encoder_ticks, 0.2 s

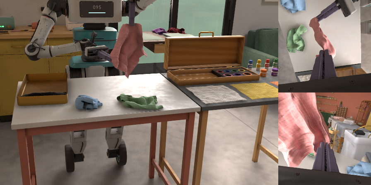R joints 33 30 -78 126 -36 -62 -106, 477 23 187, 90 42 -13, 42 -91 1, 2. L joints 120 29 -92 85 116 -104 -30, 457 135 374, 0 0 -100, -100 -1 0, 2. Torso joints 387. Base. Camera 2111 -300 618, -90 27 -35, 27 96 3
2426,2390,1163,3478,1634,1337,837,2,3414,2376,998,3017,3365,862,1702,2,387,0,0,2048

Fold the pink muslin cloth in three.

2475,2480,1166,3506,1725,1456,838,0,3412,2376,998,3017,3364,863,1702,0,387,0,0,2048
